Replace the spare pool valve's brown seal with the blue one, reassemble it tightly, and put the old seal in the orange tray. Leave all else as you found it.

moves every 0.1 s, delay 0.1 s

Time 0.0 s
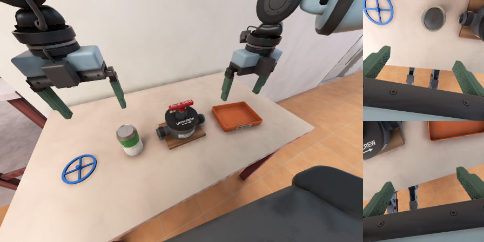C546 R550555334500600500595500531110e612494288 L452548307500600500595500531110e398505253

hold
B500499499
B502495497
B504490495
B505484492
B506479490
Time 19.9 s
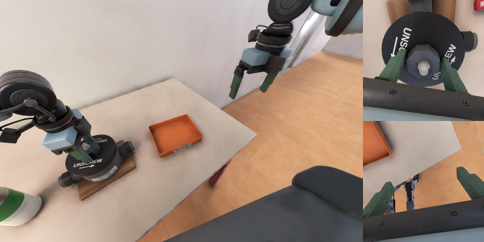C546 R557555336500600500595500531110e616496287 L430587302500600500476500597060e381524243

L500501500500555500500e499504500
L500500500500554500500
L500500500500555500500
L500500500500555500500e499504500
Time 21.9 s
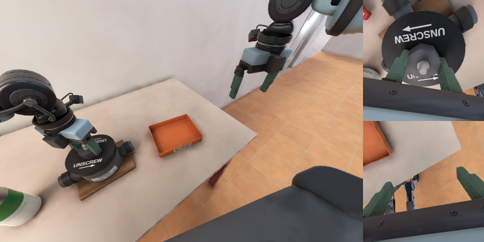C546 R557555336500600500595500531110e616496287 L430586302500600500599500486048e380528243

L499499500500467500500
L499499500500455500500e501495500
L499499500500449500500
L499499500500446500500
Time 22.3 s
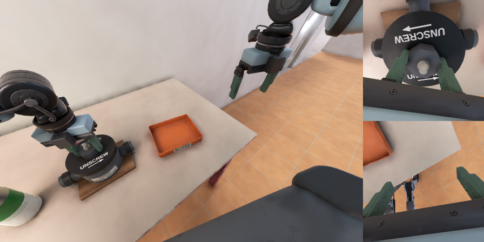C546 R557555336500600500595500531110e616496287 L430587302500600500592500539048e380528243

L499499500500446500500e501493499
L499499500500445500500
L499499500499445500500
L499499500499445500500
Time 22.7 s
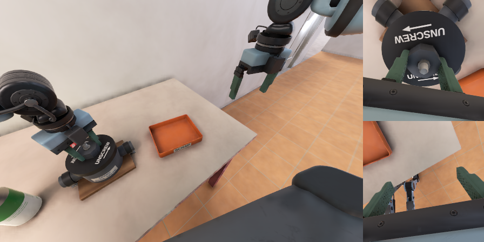C546 R557555336500600500595500531110e616496287 L430586302500600500534500594048e380526243

L499498500499445500500e501493499
L499498500499446500500
L499498500499445500500
L499498500499445500500e501493499
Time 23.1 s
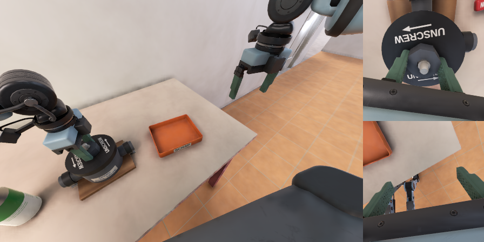C546 R557555336500600500595500531110e616496287 L430586302500600500455499589048e381524243

L499498500500445500500
L500498500500446500500
L500498500500446499500e502492499
L500498500500446499500
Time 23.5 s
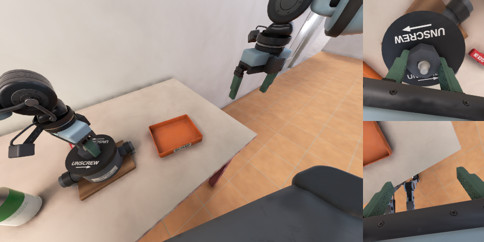C546 R557555336500600500595500531110e616496287 L430586302500600500404499528048e381522243

L500498500500445499500
L500497500500446499500
L500497500500446499500e502493499
L500497500500446499500
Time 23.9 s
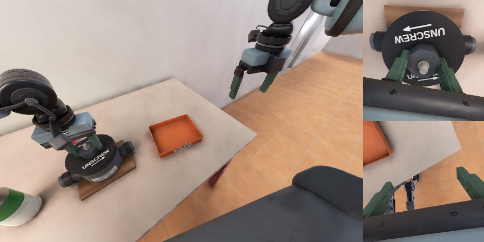C546 R557555336500600500595500531110e616496287 L430586302500600500415500448048e382519243

L500497500500445500500e503490499
L500497500500446500500
L500497500500446500500
L500497500500446500500e503491499
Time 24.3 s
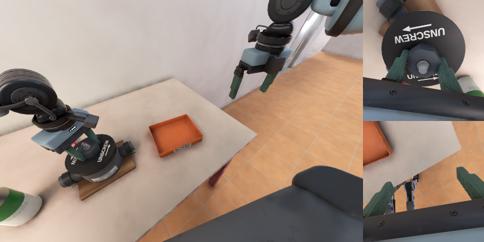C546 R557555336500600500595500531110e616496287 L430586302500600500481500402048e383515243

L500497500500448500500
L500497500500455500500
L500497500500465500500
L500497500500481500500
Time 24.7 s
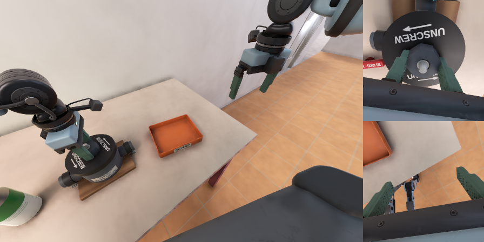C546 R557555336500600500595500531110e616496287 L430586302500600500555500417048e385512242

Le502495499
hold
hold
L500497500500501500512
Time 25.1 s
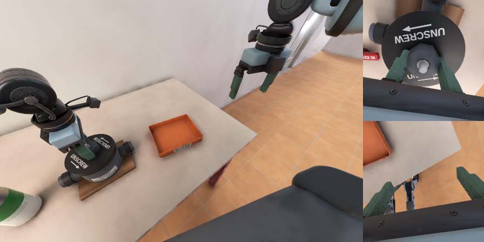C546 R557555336500600500595500531110e616496287 L430586302500600500560500420048e385511242

L500497500500503500500
L500499499500514500500
L500501500499526500500
L500501500499539500500
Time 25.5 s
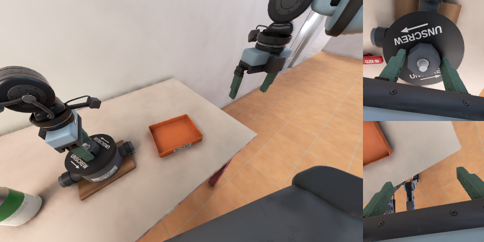C546 R557555336500600500595500531110e616496287 L430585302500600500547501412060e385511242

L500501500500550500500e497506500
L500501499500554499500
L500501499500555500500
L500501500501555500500
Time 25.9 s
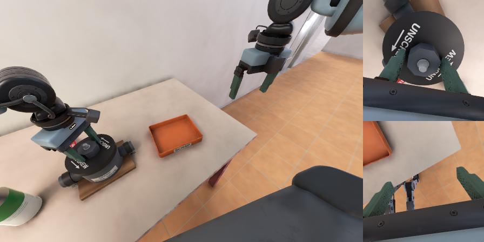C546 R557555336500600500595500531110e616496287 L430585302500600500475500403060e383515243

L500500500500555500500e498505500
L500500500500555500500
L500500501500555500500
L500501500500555500500e498506500
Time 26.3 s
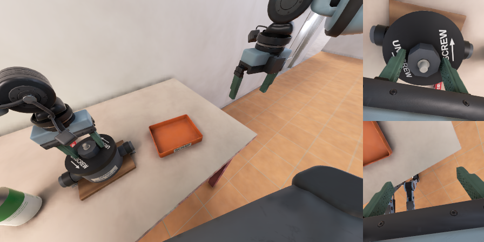C546 R557555336500600500595500531110e616496287 L430585303500600500411500454060e382518243

L500500500500554499500
L500500500500555499500
L499500500500556500500e499505501
L500501500501555500500
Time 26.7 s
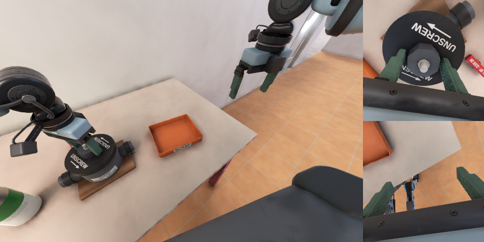C546 R557555336500600500595500531110e616496287 L430585302500600500406500534060e381521243

L501500500501555500500
L500501500500554500500e498504499
L499500500500555500500
L500500500500555500500
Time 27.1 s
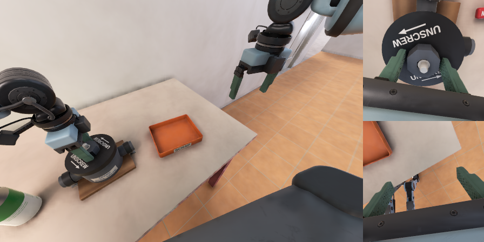C546 R557555336500600500595500531110e616496287 L430585302500600500462500593060e381523243

L500500500500555500500e500503501
L500500500500555500500
L500500500500555500500
L500501500500554500500
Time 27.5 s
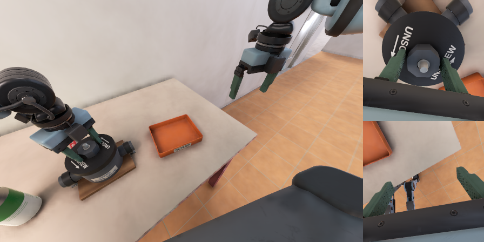C546 R557555336500600500595500531110e616496287 L430585302500600500543500590060e380525243

L500501500500555500500e499504500
L500500500500555500500
L500500500500554500500
L500500500500546500500e500501500
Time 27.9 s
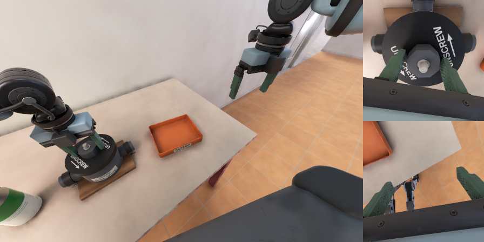C546 R557555336500600500595500531110e616496287 L430586302500600500596500528060e380528243

L500500500500534500500
L500500500500519500500
L500500500500507500500
hold
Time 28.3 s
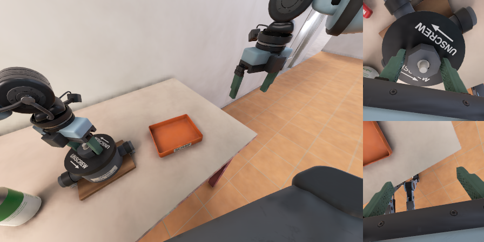C546 R557554336500600500595500531110e616496287 L430585302500600500599500486060e380528243

hold
L500500500500499500460
L500500500500500500460
L500500500500500500460
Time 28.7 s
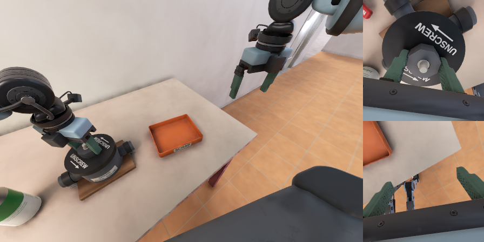C546 R557554336500600500595500531110e616496287 L430585302500600500599500486049e380528243

L499500500500500500490
L499500500500498500490
L500500500500495500490
L500500500500486500500
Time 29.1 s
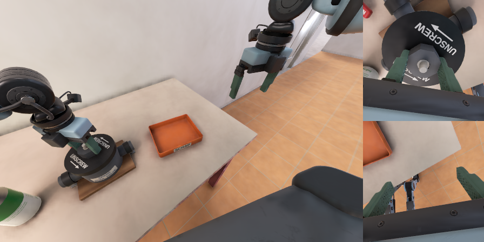C546 R557554336500600500595500531110e616496287 L430585302500600500599500488048e380528243

L500500500500473500500
L499500500500461500500
L499500500500453500500e501495500
L500499500499448500500
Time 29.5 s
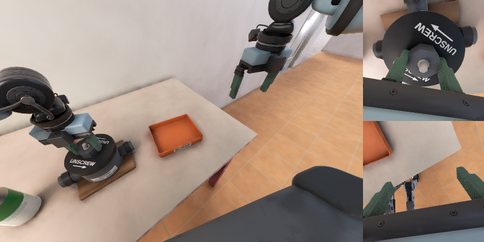C546 R557555336500600500595500531110e616496287 L430585302500600500594500534048e380528243

L500499500499446500500e501492499
L500499500499447500500
L500499500499447500500
L500499500499446500500
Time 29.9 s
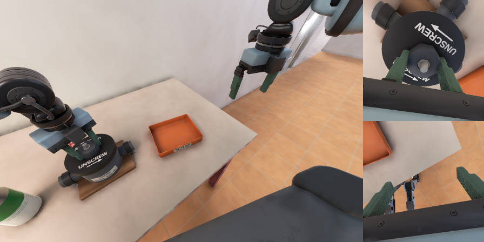C546 R557555336500600500595500531110e616496287 L430585302500600501540500591048e380525243

L500499500499446500500e501495500
L500499500499446500500
L500499500499446500500e501493499
L500499500499447499500
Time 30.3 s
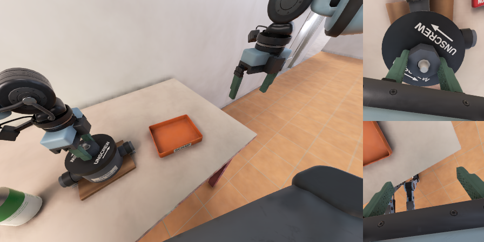C546 R557555336500600500595500531110e616496287 L430585302500600501461499592048e381524243

L500499500499447499500
L500499500499447499500e502493500
L500499500500446499500
L500499500500446499500
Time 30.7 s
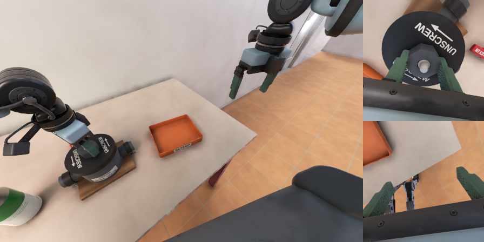C546 R557555336500600500595500531110e616496287 L430585302499600500406499535048e381521243

L500498500500447499500e502493499
L500498500500446499500
L500498500500446499500
L500498500500446499500e502493499
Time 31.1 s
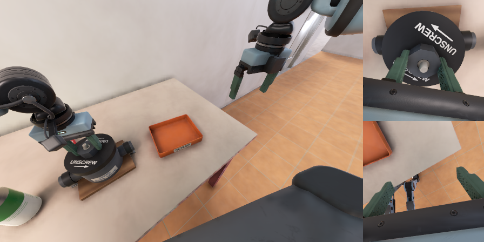C546 R557555336500600500595500531110e616496287 L430585302499600500411500455048e382518243

L500498500500447499500
L500498500500447500500
L500498500500447500500e502493499
L500498500500446500500
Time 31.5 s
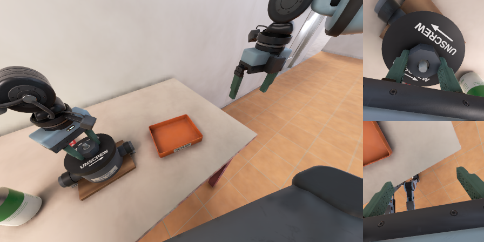C546 R557555336500600500595500531110e616496287 L430585302500600500471500404048e383516242

L500498500500447500500e503491499
L500498500500452500500
L500498500500460500500
L500498500500473500500e503493499
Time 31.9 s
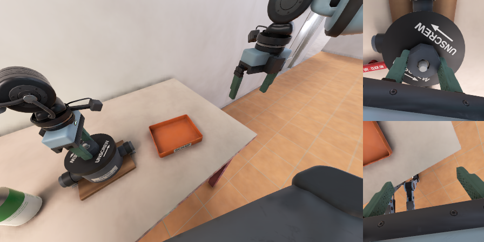C546 R557555336500600500595500531110e616496287 L430585302500600500545500411048e384513242

L500498500500489500500
hold
hold
L500498500500500500512
